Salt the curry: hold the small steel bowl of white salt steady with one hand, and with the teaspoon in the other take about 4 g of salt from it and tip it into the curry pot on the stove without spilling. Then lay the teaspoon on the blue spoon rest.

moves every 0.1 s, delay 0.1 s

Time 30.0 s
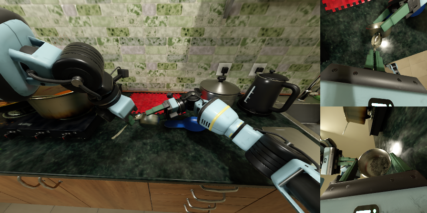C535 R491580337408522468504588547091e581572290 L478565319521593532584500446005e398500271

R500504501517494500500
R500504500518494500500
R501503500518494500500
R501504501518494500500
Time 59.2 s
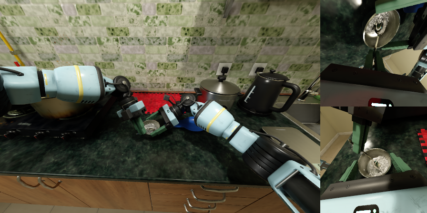C535 R491596340416547475471500596091e579574289 L485591329543583464585449486007e414523292

L499502498504490509500e492495495
L499501497505493512500e499493497
L499501497506496513500
L499501498507499513500e508490499
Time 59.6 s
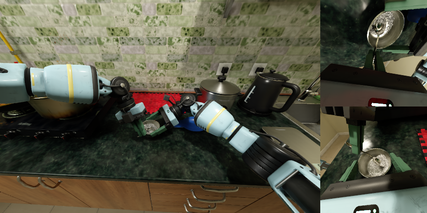C535 R491596340416547474471500596091e579574289 L485592328538589475591460497007e411520290

L498502500508503512500
L498502500509505511500e510492500
L497501500510506511500e506493499
L497501500511506510500e506495500
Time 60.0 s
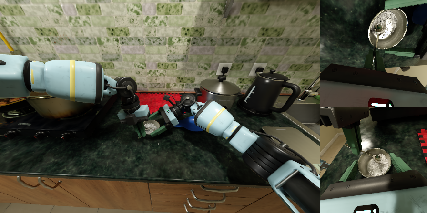C535 R491596340416547474471500596091e579574289 L485593327522597486597477491007e415516290

L497501501511506510500e504495499
L497501501512505510500e506496500
L498500501512504510500e506496500
L498500500512504509500
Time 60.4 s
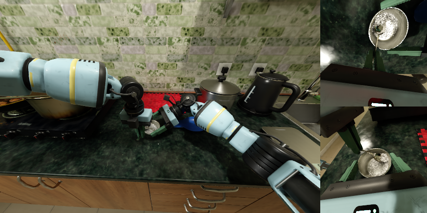C535 R491596340416547475471500596091e579574289 L483593327504600503598497480007e418513290

L498499499513504509500e507492498
L499499498513503508500e505495499
L500499498514502506500e502499500
L501499498515501504500e500502501
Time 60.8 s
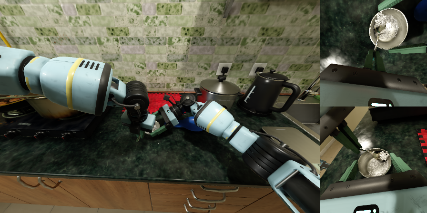C535 R491596340416547474471500596091e579574289 L483593327493598519597511476007e420511289

L501501498515501502500
L501501498515500500500e498501500
L501501498515500498500e496504501
L501501498514500498500
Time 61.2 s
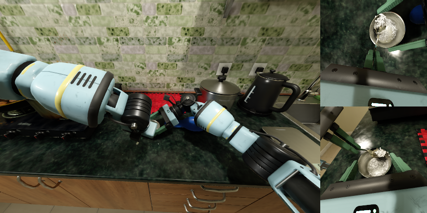C535 R491596340416547474471500596091e579573289 L483593326490590543596520480007e419512290

L501501499511500498500
L502501499507500499500
hold
L500500500501500500500
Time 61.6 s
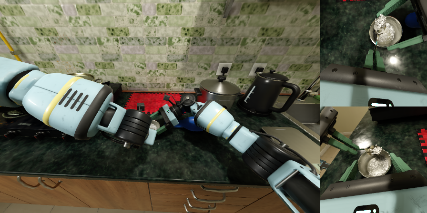C535 R491596340416547474471500596091e579574289 L484594325492583555596520482007e420512290

hold
hold
hold
hold
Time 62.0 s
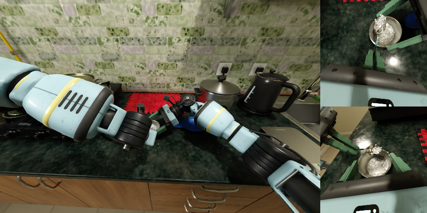C535 R491596340416547474471500596091e579574289 L484594325492583555596520483007e420512290

L501495500500500499500
L502490500
L502483499500501498500
L500478500500502496500
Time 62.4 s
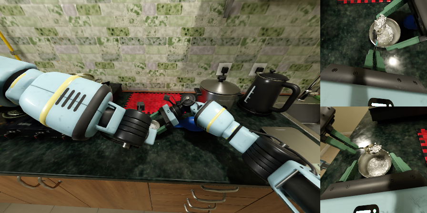C535 R491596340416547474471500596091e579574289 L484591325493583555596519482007e419511289

L495471502499504496500e473501491
L488466503499505496500e465502487
L479465505498506496500e458506483
L473464506498507497500e454509480
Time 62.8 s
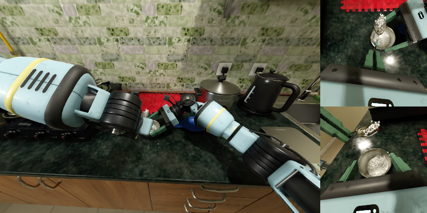C535 R491596340416547475471500596091e579574289 L482580326501584555596514477007e409510285

L467465507498508498500e455511477
L464465508498509498500e457515476
L463466508498509498500e462516476
L463466509497509498500
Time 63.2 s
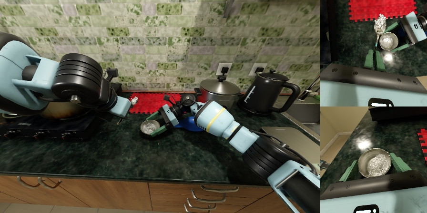C535 R491596340416547475471500596091e579574289 L469564328510585552593509466007e390515276

L463467509498510498500e474513479
L462468508498510499500e479512482
L460473508498508499500
L458476509498508499500
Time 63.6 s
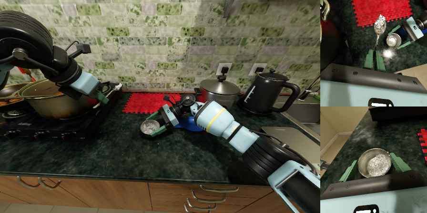C535 R491596340416547475471500596091e579574289 L452550332520586547588506453007e378521266

L456482510498507500500
L454487510498507500500
L451493511498506501500
L449497511499505501500
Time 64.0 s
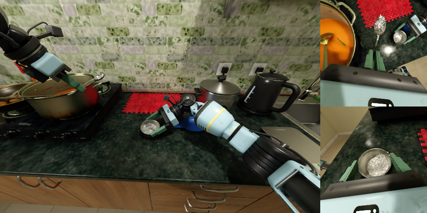C535 R491596340416547475471500596091e579574289 L433541336525587542582503443007e372524260

L450499511499505501500e493504490
L451498511499505501500
L455497510499505503500
L461498509499505506500
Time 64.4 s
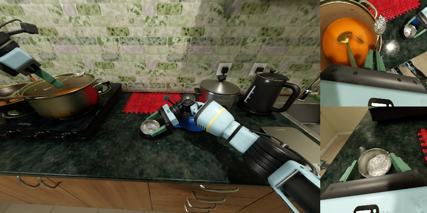C535 R491596340416547475471500596091e579574289 L411540341527588538578503437007e369527256

L470497507500504509500
L478496505501504511500
L486495504502503514500
L493495503502503517500
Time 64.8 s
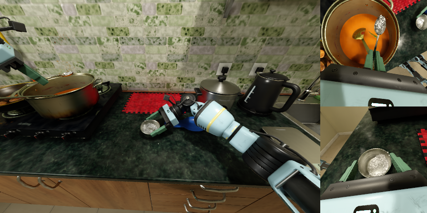C535 R491596340416547474471500596091e579574289 L396539344517592536571514431007e370525258

L498494502502503518500
L499494501502502518500
L499493501503502518500e505489502
L499493501503503519500
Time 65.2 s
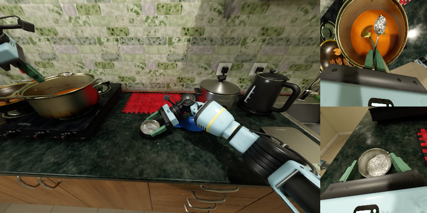C535 R491596340416547474471500596091e579574289 L395537345497592538564531430007e372522260

L499493501502503519500
L500493502502503518500
L500493502502503518500
L499493501502503518500
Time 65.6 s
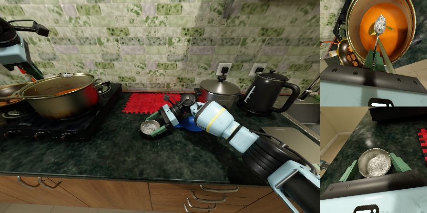C535 R491596340416547474471500596091e579574289 L395534345474587542549550429007e375519261

L500493502502504518500
L500493503503505517500
L501493503502507516500
L501494503502508516500
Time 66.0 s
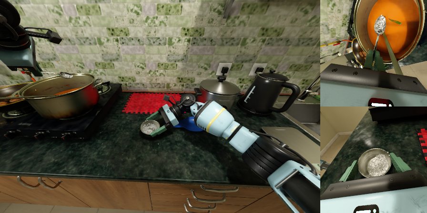C535 R491596340416547474471500596091e579574289 L395531346455576547530563428007e376517262

L502494503502509516500
L502494503502510515500
L502494504502511515500e497505499
L502494504502510515500e497505499
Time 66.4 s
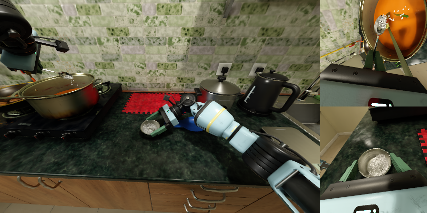C535 R491596340416547474471500596091e579574289 L395528347445562556505569428007e376517262

L502495504501510515500e496507499
L503494504501510515500e496509500
L503494504502510515500
L503494504502510515500
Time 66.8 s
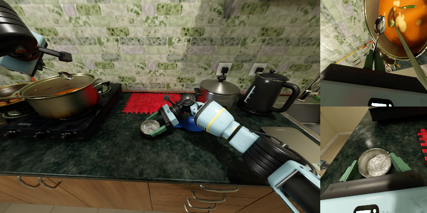C535 R491596340416547475471500596091e579574289 L396526349442548566478568431007e375520262

L503495503501509513500
L502496502501507511500
L502497502501505508500
L501498501501504505500
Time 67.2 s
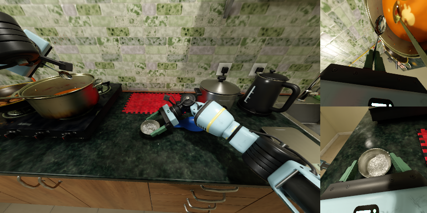C535 R491596340416547475471500596091e579574289 L398524350443535574456563436007e373521260

hold
L500499500
hold
hold
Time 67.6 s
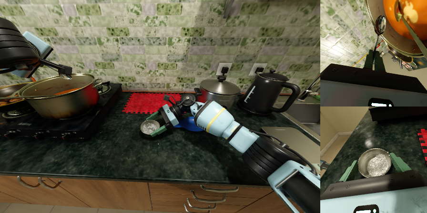C535 R491596340416547475471500596091e579574289 L398523351444531576451562438007e372522259

L500500500
hold
hold
hold
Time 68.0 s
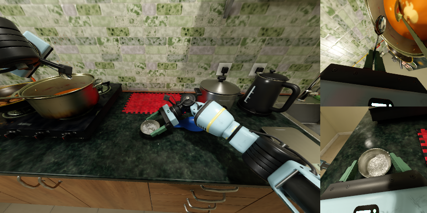C535 R491596340416547474471500596091e579574289 L398523351444531576451562438007e372522259

hold
hold
R500497500499501500500 L501500499499499500500
R500493500497501499500 L502501498499497498500
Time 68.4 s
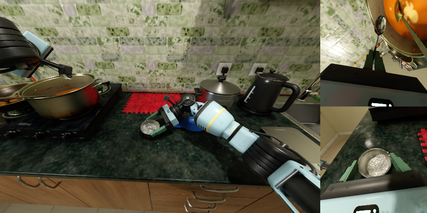C535 R491596340416547474471500596091e579574289 L398523351444531576451562438007e372522259

R500489499493502498500 L504500496499495496500
R500486499489504497500 L505501494498493494500
R500486498486505497500 L507501493497491492500
R501487498484505497500 L508502492497489491500
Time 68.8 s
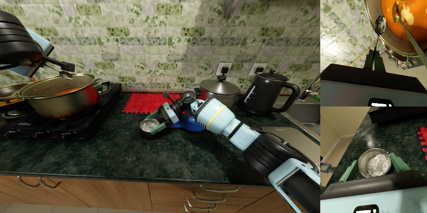C535 R491591339416547473476513596091e579570290 L400523349440538571461563433007e376519263

R500488498483506497500 L510502490497488490500
R500488499483506497500 L510502489496487489500
R500488499483506497500 L510502489496487489500
R500489499483506497500 L511502490496487489500
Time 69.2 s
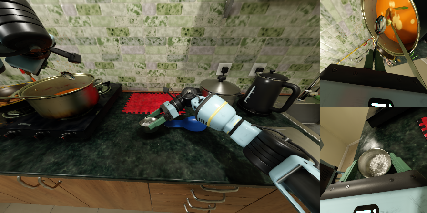C535 R491587339415544469485535592091e579569291 L403524345436549559481564426007e380516267

R500491498483506498500 L512502490496487489500e515487508
R500494498482506499500 L513503489496487490500e517479503
R500495499482506500500 L516503488495487491500e520473500
R500495499483506500500 L520504488494487492500e523472501
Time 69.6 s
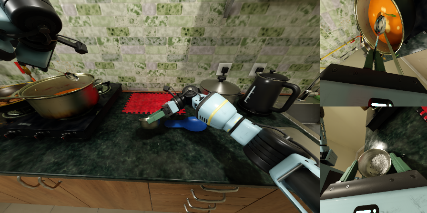C535 R491583338414538467494558581091e579568291 L408525341435563543506560421007e387511270

R499495499483506500500 L526506488493486493500e529472504
R500497499483506500500 L530508488492486495500e534474505
R500497499485505500500 L535509487491487497500e540475507
R500497500488504500500 L539510486490487497500e544478508
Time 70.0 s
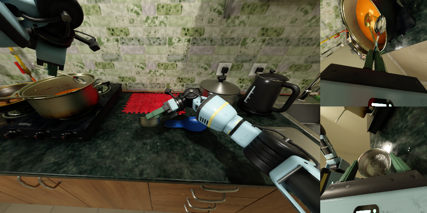C535 R491581338411529466501577564091e580570290 L419528335435573523528550418007e399499271

L542512486489487497500e548482509
R500501500501500500500 L542514487489488498500e548488509
R500501500509497500500 L540516489490489496500e542494510
R501502500514495500500 L537518490492489494500e533500510
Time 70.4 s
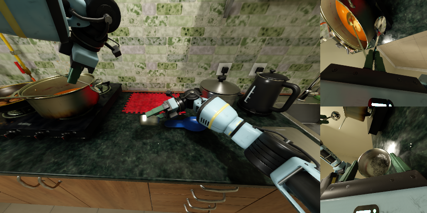C535 R491580337409526467503583556091e580570290 L437533330436577499545536419007e419491275

R500504501516495500500 L534522492494490492500e522507511
R500505501517494500500 L531526493496491490500e511511512
R500504501517494500500 L527529496498492487500e501512511
R500503501517494500500 L524532497500492485500
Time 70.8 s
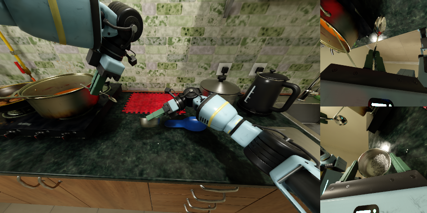C535 R491582338412534466498568573091e579569291 L452542326446583482560523424007e429493279

R500505501518494501500 L523534498501493485500
R500507501518494502500 L523534499502493484500
R500510502517494503500 L523534500502493484500e481521510
R500512502517494503500 L522534500502493483500e479523510
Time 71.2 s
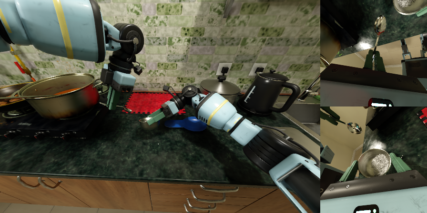C535 R491584338415541468490547588091e579568291 L462557325468592478572509431007e425499283

R500512502517494503500 L522534500502493483500
R501512501517494503500 L522532499502493484500
R501512501516494503500 L522531499502493485500
R500513502515495503500 L520529500502493485500
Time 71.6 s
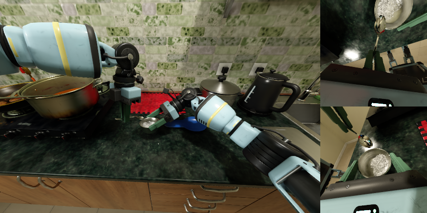C535 R491589339416546471479522595091e579570290 L472571325493598479579492439007e418508287

R499512501512496503500 L517524500502494487500
R500511500509497502500 L514519500502496490500
R500508500505498502500 L510514500501497493500
R500506501503499501500 L506510500500498495500
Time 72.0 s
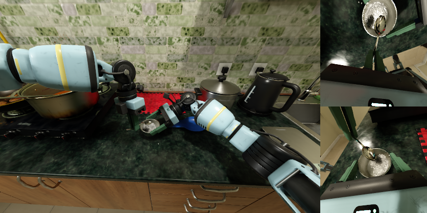C535 R491595339416547474472502596091e579574289 L480582325514597482581478445007e412516289

hold
L501501500501500499500
L501500500
hold
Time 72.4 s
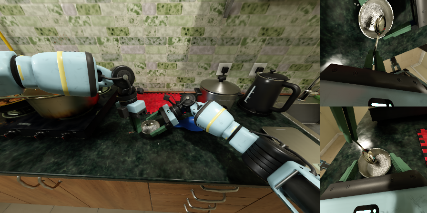C535 R491596340416547475471500596091e579574289 L481584326518597482581475446007e411517289

hold
hold
L500500501497500500500
L501501501494499500500
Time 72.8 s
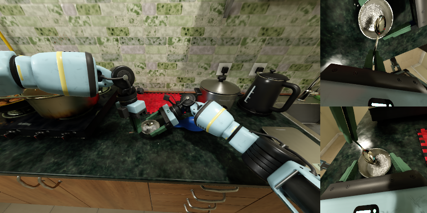C535 R491596340416547475471501596091e579574289 L481584326518597483581476446007e411517289

L502503503489498500500
L502504504485498499500
L503504505483497499500
L503504505483497500500
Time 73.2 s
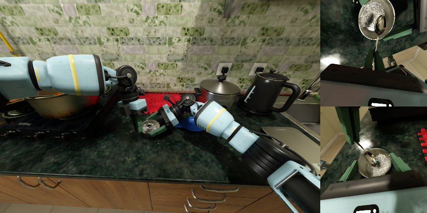C535 R491596340416547475471501596091e579574289 L482586327519592466582466454007e418524294

L503505504486498500500
L503507503489498500500
L502507502493496499500
L502507501498494498500
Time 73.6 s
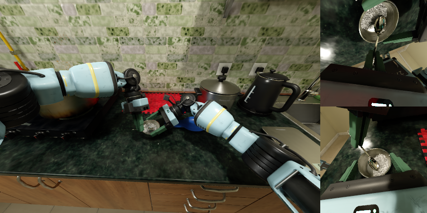C535 R491596340416547475471501596091e579574289 L483588329521584450583458464007e423529297

L503506499501491497500e488498497
L504505498502488496500
L503504499503486496500
L503504499503486497500
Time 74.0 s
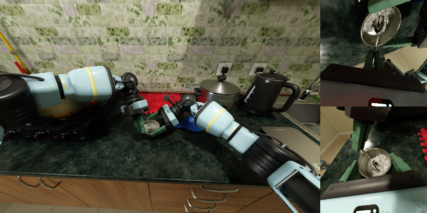C535 R491596340416547475472501596091e579574289 L484590329531583453585454475007e419530296

L502503498503486500500
L501502498504486503500
L500501498504489507500
L500502498505492510500
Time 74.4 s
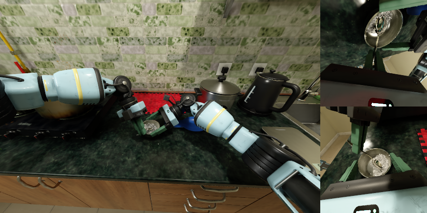C535 R491596340416547475471501596091e579574289 L485592328540585465588454491007e411528293

L500502497506495512500
L499502498507498513500
L498501499508502512500
L497502500509504511500
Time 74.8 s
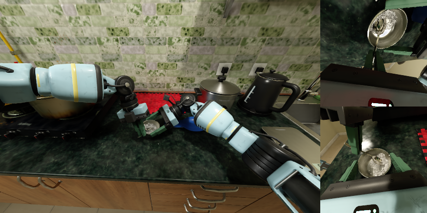C535 R491596340416547475471501596091e579574289 L485592327528593475595470495007e414520292

L497502500510505510500
L497502500511505509500e506491498
L497502500512505509500e502496499
L497501500512505509500e501497499
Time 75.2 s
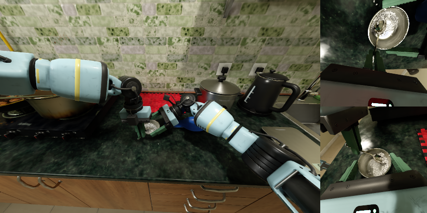C535 R491596340416547475471501596091e579574289 L484593327513598488598486485007e418515291

L498500501512505509500e503496499
L498500501512504510500e505495499
L499498500513503509500
L499498498513503508500e506492498
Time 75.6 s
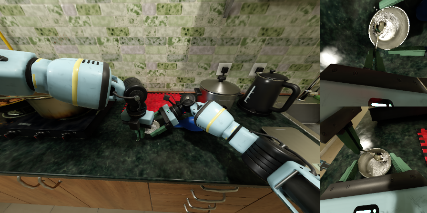C535 R491596340416547475471501596091e579574289 L483593327497600508597505477007e420512290

L499499497514502506500e501498499
L500500498515501504500e498501500
L501500499515501501500e496502500
L502501498515501500500
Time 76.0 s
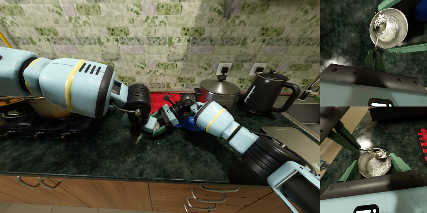C535 R491596340416547475471501596091e579574289 L483593326490596526596517477007e421511290

L501502498515500499500e497504501
L502501498514500498500e495507502
R500500500 L501501499511500498500
L500500500507500499500
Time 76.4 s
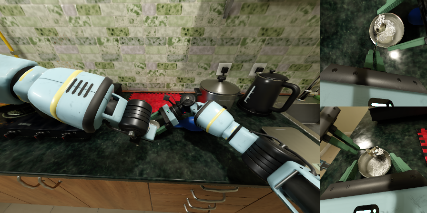C535 R491596340416547475471501596091e579574289 L484593325492587548596520481007e419513290

L500500500503500500500
hold
hold
hold
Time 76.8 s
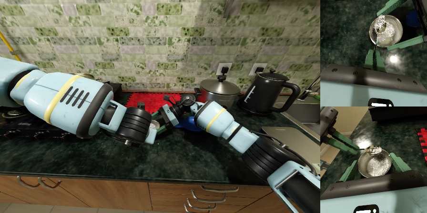C535 R491596340416547475471501596091e579574289 L484594325492585552596520482007e419513290

hold
hold
hold
hold
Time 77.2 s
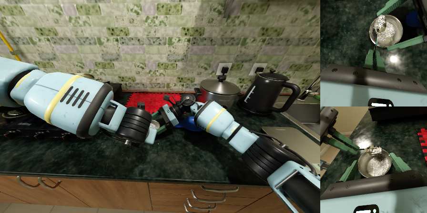C535 R491596340416547475471501596091e579574289 L484594325492585552596520482007e419513290

L501495499501500499500
L502490499
L502483500501501498500
L500478501500502496500
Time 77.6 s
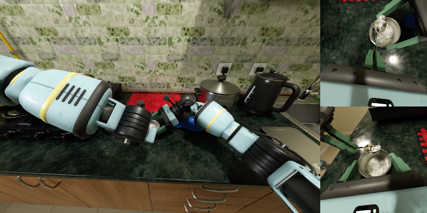C535 R491596340416547475471501596091e579574289 L484591325493585553596519482007e419512289

L495471501500503495500
L488466503500505496500e467503488
L480464505499506497500
L473465507498507497500e456509481
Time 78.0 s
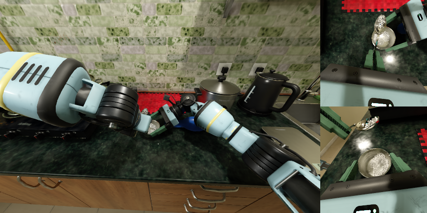C535 R491596340416547475471501596091e579574289 L481577326501585553596514476007e409510285

L468465507498509497500e455511477
L464466508498509498500e458512476
L463465509498509498500e462516477
L462466508497509498500e468515478
